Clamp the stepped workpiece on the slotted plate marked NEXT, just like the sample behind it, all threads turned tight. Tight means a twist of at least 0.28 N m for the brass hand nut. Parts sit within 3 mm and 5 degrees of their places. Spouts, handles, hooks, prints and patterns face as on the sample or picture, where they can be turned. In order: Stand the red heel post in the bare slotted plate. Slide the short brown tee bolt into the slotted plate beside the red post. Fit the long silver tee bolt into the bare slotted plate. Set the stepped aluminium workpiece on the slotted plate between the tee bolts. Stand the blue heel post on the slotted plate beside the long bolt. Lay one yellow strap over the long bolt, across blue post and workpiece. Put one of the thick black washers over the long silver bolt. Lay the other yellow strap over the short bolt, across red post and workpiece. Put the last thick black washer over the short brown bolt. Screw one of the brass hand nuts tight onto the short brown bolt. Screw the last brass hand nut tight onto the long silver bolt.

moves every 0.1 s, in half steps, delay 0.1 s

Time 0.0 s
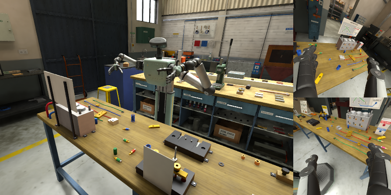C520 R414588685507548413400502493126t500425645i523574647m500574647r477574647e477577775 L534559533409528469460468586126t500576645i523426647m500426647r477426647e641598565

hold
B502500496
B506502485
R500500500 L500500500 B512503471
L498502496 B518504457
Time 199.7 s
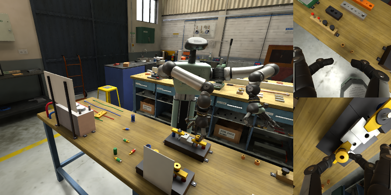C520 R583637447500600500492500600029t500475644i523595636m500522646r477593637e540542504 L666616442495582443400500509039t500530629i523399631m500472631r477397629e728545526

R497498503500606500500t500514496i500493504r500493504e507510497
R499498503500606500500i500495503m500479493r500493504e510506498
R499498503500608500500i500494503r500493504e509500501
R497498503500608500500i500493504r500493504e508504499
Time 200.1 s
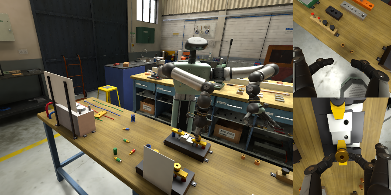C520 R583637447500600501567499574029t500475644i523587640m500522646r477585642e539544503 L666616442495582443400500509039t500530629i523399631m500472631r477397629e728545526

R497498503500606500500t500513496m500480493e506508498
R497500503500606500500t500512496i500495502m500481493e506502500
R497500503500608500500t500511497m500482494e506502500
R499498503500608500500i500497501e506504500
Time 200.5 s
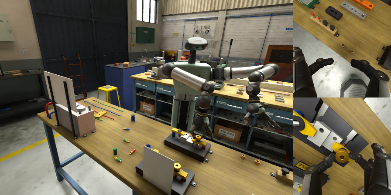C520 R583637447500600501600500502029t500476644i523580644m500523646r477579645e539544503 L666616442495582443400500509039t500530629i523399631m500472631r477397629e728545526

R499498503500608500500m500483495e506504500
R497500503500606500500t500510497e506500500
R497500503500608500500e502506499
R497498503500608500500m500484495e504508498
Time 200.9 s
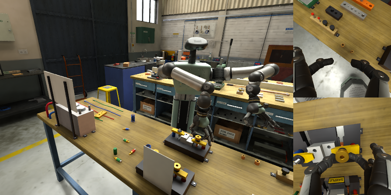C520 R583637447500600501570501429030t500475644i523578645m500523646r477579645e540544504 L666616442495582443400500509039t500530629i523399631m500472631r477397629e728545526

R497500503500608500500m500485495e506504500
R497500503500606500500t500509497
R497500503500606500500e500520496
R497500503500600500500
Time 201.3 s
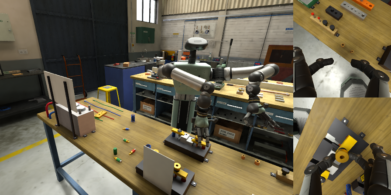C520 R583637447500600501496501400030t500475644i523578645m500523646r477579645e539545503 L666616442495582443400500509039t500530629i523399631m500472631r477397629e728545526

R497500503500562500500
R497500503500522500500
hold
Rt500511497m500483495
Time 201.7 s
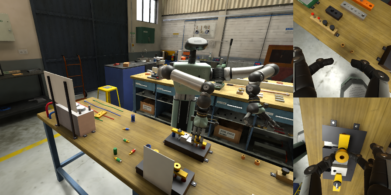C520 R583637446500600501459501409030t500475644i523578645m500523646r477579645e538548503 L666616442495582443400500509039t500530629i523399631m500472631r477397629e728545526

Rt500508498m500487496
R499498503500498500500t500503499m500496499
R499498503500496500500t500499500m500501500
R497500503500494500500
R497500503500488500500t500499500
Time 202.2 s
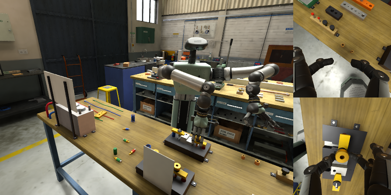C520 R583637446500600501461501408032t500474644i523578645m500524646r477579645e539548503 L666616442495582443400500509039t500530629i523399631m500472631r477397629e728545526

R499498503499454498500t500499500m500501500
R499496503497416499500t500497500m500503500
R499496503498398501500t500496500m500504500e513476505
R499498503500394500500t500496500
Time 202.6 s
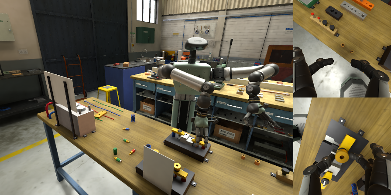C520 R583637446500600500504500400036t500472644i523578645m500526646r477579645e538546503 L666616442495582443400500509039t500530629i523399631m500472631r477397629e728545526

R499498503500394500500t500498500i500509495r500509495e516476507
R499498503500396500500i500514492m500501500r500514492
R499498503500396500500i500514492r500517489
R498498501499394498500i500512492r500513491
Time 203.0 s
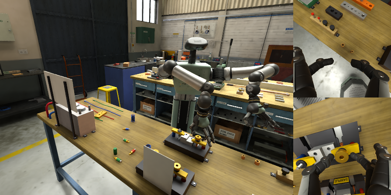C520 R583637447500600501568501427041t500470644i523585641m500529646r477586641e541540505 L666616442495582443400500509039t500530629i523399631m500472631r477397629e728545526

R499498503499396498500i500510493r500510492
R499498503500396500500t500499500i500508494r500507494e510496503
R499498503498394501500i500506496e506506498
R497498503500396500500i500504497e504506498
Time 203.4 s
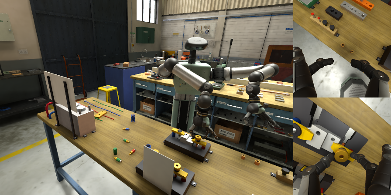C520 R583637447500600501600500508042t500469644i523599632m500529646r477601630e543536506 L666616442495582443400500509039t500530629i523399631m500472631r477397629e728545526

R497498503500396500500e506502500
R499498503500394500500e506504500
R499498503500394500500e506508498
R499500503500394500500e504508498
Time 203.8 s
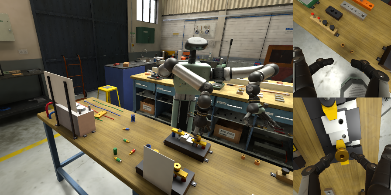C520 R583637447500600501563499577042t500469644i523603629m500529646r477602629e543536506 L666616442495582443400500509039t500530629i523399631m500472631r477397629e728545526

R499498503498394501500e506502500
R499498503498394501500e506502500
R499498503500396500500e506504500
R497498503500394500500e508502499
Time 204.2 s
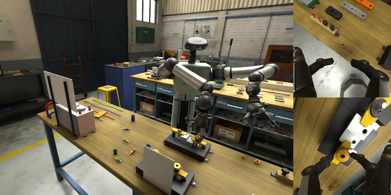C520 R583637446500600501498499600042t500469644i523603629m500529646r477602629e543536506 L666616442495582443400500509039t500530629i523399631m500472631r477397629e728545526

R497498503500396500500e504504498
R499498503500402500500t500501500m500498500
R499500503500438500500t500504500m500495500e506504500
R499498503500476500500
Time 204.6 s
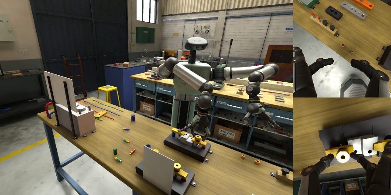C520 R583637446500600501424499565041t500469644i523603629m500528646r477602629e543536506 L666616442495582443400500509039t500530629i523399631m500472631r477397629e728545526

R497498503500492500500t500504500m500495500
R497498503500504500500t500504500m500499500
R497498503499544498500t500501500m500496499
R499500503499584498500t500510497i500498502m500481494r500497503
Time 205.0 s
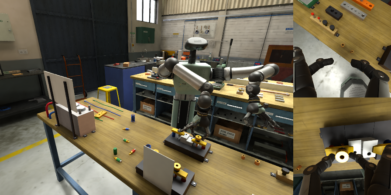C520 R583637447500600501425499566034t500473644i523603629m500525647r477602629e543536506 L666616442495582443400500509039t500530629i523399631m500472631r477397629e728545526

R499500503500604500500t500519493i500495505m500469486r500495504
R497500503500608500500t500521492i500492506m500468485r500494505
R497500503500608500500t500520493i500493506m500470487r500494505
R497498503500606500500t500518494i500494505m500472489r500494505e501524493
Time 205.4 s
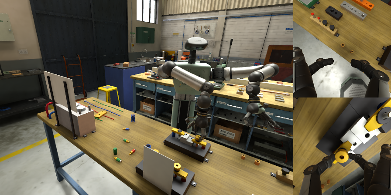C520 R583637447500600500493500600028t500475644i523596635m500521645r477597633e540542504 L666616442495582443400500509039t500530629i523399631m500472631r477397629e728545526

R497498503500606500500i500493505m500474489r500493505e509510496
R497498503500608500500t500516495m500475490r500493504e510504498
R499498503500606500500t500515496m500476491r500493504e506504500
R499500503500606500500t500514496i500496502m500477492r500493504e508504499
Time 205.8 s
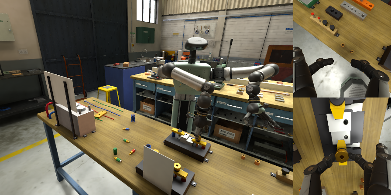C520 R583637447500600500567500574029t500475644i523589640m500522646r477589639e539544503 L666616442495582443400500509039t500530629i523399631m500472631r477397629e728545526

R499498503500608500500i500496502m500478492r500493504e509500501
R497498503500608500500t500513496i500496502m500480493r500493504e506502500
R497500503500606500500t500512496i500495502m500481493r500494503e504508498
R497500503500606500500t500511497i500495502m500482494e504508498
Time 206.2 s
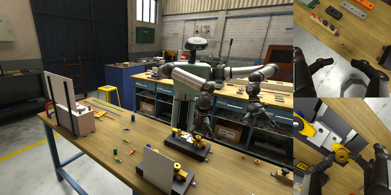C520 R583637447500600501600500502029t500475644i523584642m500522646r477581644e540544503 L666616442495582443400500509039t500530629i523399631m500472631r477397629e728545526

R497498503500608500500i500495502m500483494e506504500
R499500503500606500500t500510497i500496502e507500501
R499500503499606498500r500499500e506500500
R498498505500608500500m500484495e504506498
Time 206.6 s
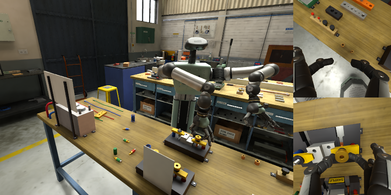C520 R583637446500600501570501428029t500475644i523578645m500522646r477578645e540544503 L666616442495582443400500509039t500530629i523399631m500472631r477397629e728545526

R497500503500606500500e504508498
R499500503500606500500e506510498
R497498503500606500500
R497500503500600500500
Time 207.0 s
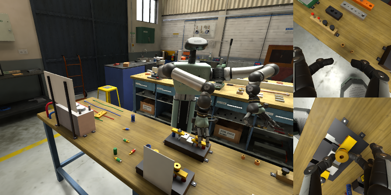C520 R583637447500600501496501400029t500475644i523577645m500522646r477578645e540545503 L666616442495582443400500509039t500530629i523399631m500472631r477397629e728545526

R497500503500564500500t500509498m500485495
hold
hold
hold
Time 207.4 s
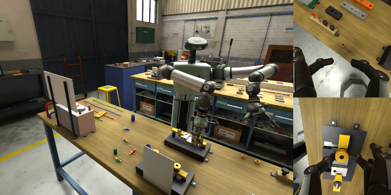C520 R583637446500600501459501409029t500475644i523577645m500522646r477578645e539548502 L666616442495582443400500509039t500530629i523399631m500472631r477397629e728545526

Rt500505499m500492498
R499500503500496500500t500499500m500499500
R499500503500494500500m500501500
R497500503499488498500t500499500
R497498503499454498500t500499500m500501500e505486502
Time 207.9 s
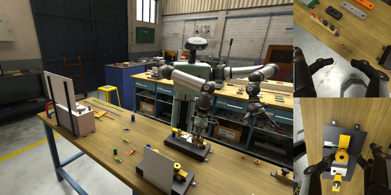C520 R583638446500600501461501408032t500474645i523577645m500524647r477578645e539548502 L666616442495582443400500509039t500530629i523399631m500472631r477397629e728545526

R499498503498416501500t500499500
R501496502498398501500t500495500m500504500
R499498503500394500500
R499496503499394498500t500497500i500505498m500504500r500505498e514474507
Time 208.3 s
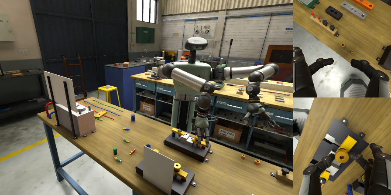C520 R583638447500600501514501401036t500472645i523577645m500525647r477578645e540544503 L666616442495582443400500509039t500530629i523399631m500472631r477397629e728545526

R499498503499394498500t500499500i500514493r500514492
R499498503500396500500i500514492r500517491
R499498503500394500500i500513492r500516490
R499498503498396501500i500510492r500511491e510490503
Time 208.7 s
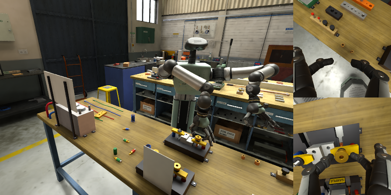C520 R583638447500600501581501442042t500469645i523588640m500529647r477590639e542539505 L666616442495582443400500509039t500530629i523399631m500472631r477397629e728545526

R497498503498394501500i500510492r500505495e506498500
R497498503500394500500i500504496e504504498
R497498503500396500500r500502498e504508498
R498498501500396500500i500504497e504508498
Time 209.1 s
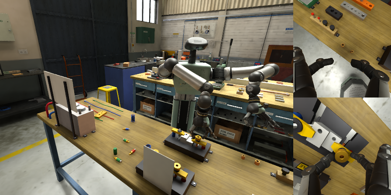C520 R583638447500600501598500518042t500469645i523597634m500529647r477596634e543537506 L666616442495582443400500509039t500530629i523399631m500472631r477397629e728545526

R499498503500394500500r500504497
R499498503500394500500e509500501
R499498503500394500500i500504496r500505496e506508498
R497500503500398500500i500504496r500504496e503510497
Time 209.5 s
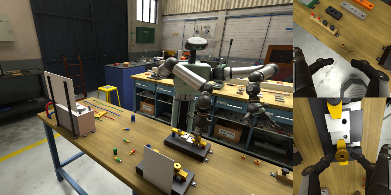C520 R583637447500600501555499583042t500469645i523599633m500529647r477598634e543536506 L666616442495582443400500509039t500530629i523399631m500472631r477397629e728545526

R497498503500398500500r500504497e504506498
R499498503500394500500e506502500
R499498503500394500500e506502500
R499498503500396500500e504504500
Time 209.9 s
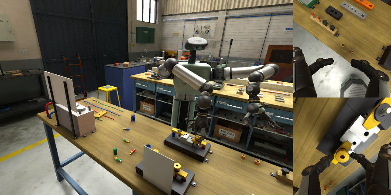C520 R583638447500600501479499598042t500469645i523599632m500529647r477601631e543537506 L666616442495582443400500509039t500530629i523399631m500472631r477397629e728545526

R499498503500402500500t500501500m500498500e502508499
R497498503500438500500t500504500m500495500
R497498503500476500500m500495500
R499498503497494499500t500504500m500495500
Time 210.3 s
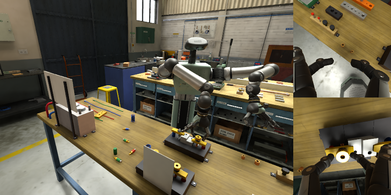C520 R583638447500600501425499566041t500469645i523599632m500528647r477602629e543537506 L666616442495582443400500509039t500530629i523399631m500472631r477397629e728545526

R499498503499504498500t500504500
R497498503500542500500t500505499i500503497m500490497r500499501
R499500503500584500500t500513496i500500499m500478492r500494505
R497500503500604500500t500518493i500497503m500471487
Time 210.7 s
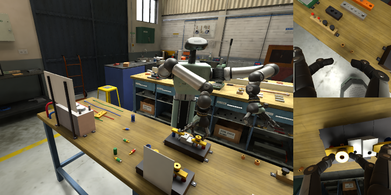C520 R583637447500600501430500571032t500474645i523599633m500524647r477602629e542537505 L666616442495582443400500509039t500530629i523399631m500472631r477397629e728545526

R497500503500608500500t500516495i500495504m500475490r500494505
R497500503500608500500i500495504m500476491r500494505
R497498503500608500500t500514496i500495503m500477492r500494505e504520494
R497498503500608500500i500496503m500478492r500493505e507510497
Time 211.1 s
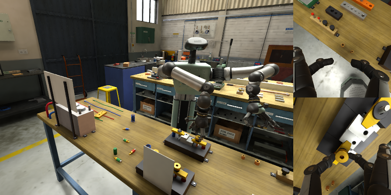C520 R583638447500600500503500600029t500475644i523593637m500522646r477596635e539544504 L666616442495582443400500509039t500530629i523399631m500472631r477397629e728545526

R499500503500608500500t500513496m500479492e508506499
R499500503500606500500t500512496m500481493e506504500
R499498503500606500500t500511497m500482494r500497502e508504499
R499500503500608500500m500483494r500497502e506504500
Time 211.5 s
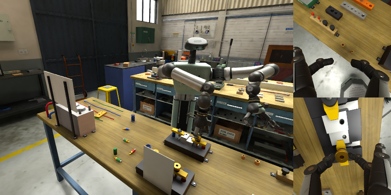C520 R583638447500600500575500566029t500475644i523589640m500522646r477589640e539545503 L666616442495582443400500509039t500530629i523399631m500472631r477397629e728545526

R497500503500608500500e506502500
R497498503500606500500t500510497m500484495r500499500e504502500
R497500503500606500500i500499500e502508499
R497500503500608500500r500499500e502508499
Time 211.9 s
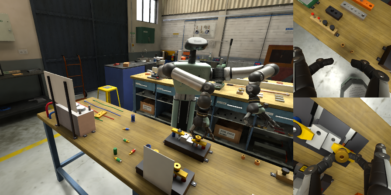C520 R583638447500600501600500491029t500475644i523589640m500522646r477586642e540544503 L666616442495582443400500509039t500530629i523399631m500472631r477397629e728545526

R497498503500606500500r500496502e506502500
R499500503500606500500i500496502r500495502e507498501
R499500503500608500500i500494503m500484495r500495502e506504500
R497498503500608500500i500494503r500496502e504508498
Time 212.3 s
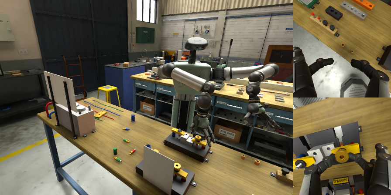C520 R583638446500600501562501421029t500475644i523587641m500522646r477583643e540544503 L666616442495582443400500509039t500530629i523399631m500472631r477397629e728545526

R497500503500608500500i500495503m500485495r500497501
R497500503500606500500i500495502e500520496
R497500503500598500500
R497500503500562500500
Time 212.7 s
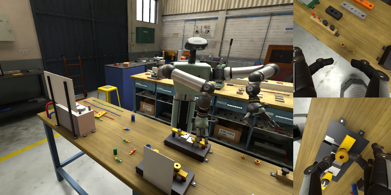C520 R583638446500600501484501401029t500475644i523580644m500522646r477578645e539547503 L666616442495582443400500509039t500530629i523399631m500472631r477397629e728545526

hold
hold
hold
R500500504500498500500t500505499m500492498
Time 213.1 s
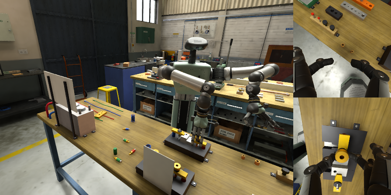C520 R583638446500600501458501409029t500475644i523578645m500522646r477578645e539549502 L666616442495582443400500509039t500530629i523399631m500472631r477397629e728545526

R500500504500496500500t500499500m500499500
R497500503500496500500m500501500
R497500503500488500500t500499500
R499498503499452498500t500499500
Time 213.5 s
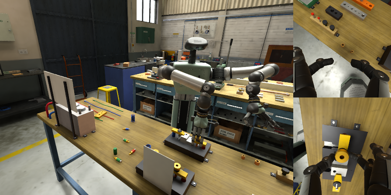C520 R583638447500600501461501408033t500474644i523578645m500524647r477578645e539549502 L666616442495582443400500509039t500530629i523399631m500472631r477397629e728545526

R499498503497414499500t500499500i500502499m500501500r500502499
R499498503498400501500t500495500m500504500e513476505
R499496503500396500500t500495500m500505500
R499496503500396500500t500497500i500505498r500505498
